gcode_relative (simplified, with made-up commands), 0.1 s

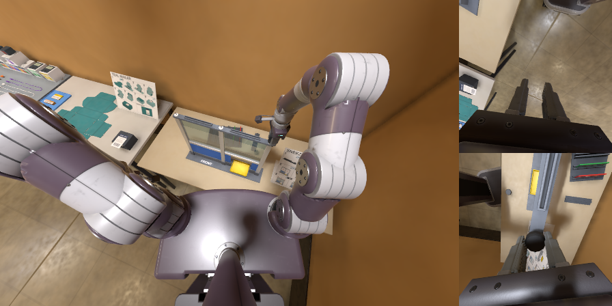R 404 -204 1218, 0 0 -100, 100 2 0, 35. L 172 383 1183, 3 22 -98, -100 -1 -4, 28. Base. Head 0 62. Camera 6 0 1832, 47 0 -88, 0 -100 0

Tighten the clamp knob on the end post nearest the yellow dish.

T1 G91 G1 X0.1 Y0.4 Z-0.1 A-0.1 B0.0 C-11.8 S28.8
